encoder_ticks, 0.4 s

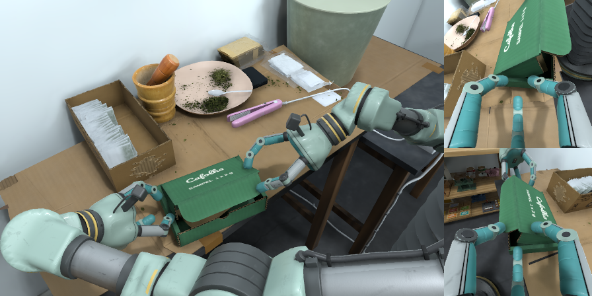R joints 35 0 -54 102 56 -72 135, 456 222 95, 30 80 -52, 74 -54 -41, 52, tips 0 -33 146, 30 17 146, -31 17 147. L joints 50 38 1 35 125 -138 46, 545 411 60, 12 -78 -62, -97 -22 9, 40, tips 0 28 146, 24 -14 146, -24 -14 146. Torso joints 327. Base. Camera 179 539 619, 54 -43 -72, -64 -77 -2
2448,2049,1435,3205,2687,1229,3579,52,0,-33,146,30,17,146,-31,17,147,2618,2480,2056,2444,3471,482,2570,40,0,28,146,24,-14,146,-24,-14,146,327,0,0,2048

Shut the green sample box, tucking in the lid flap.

2432,2016,1450,3210,2651,1169,3701,50,0,-32,147,29,17,146,-29,17,147,2602,2476,2060,2454,3451,495,2553,45,0,35,149,24,-14,147,-25,-14,146,326,0,0,2048
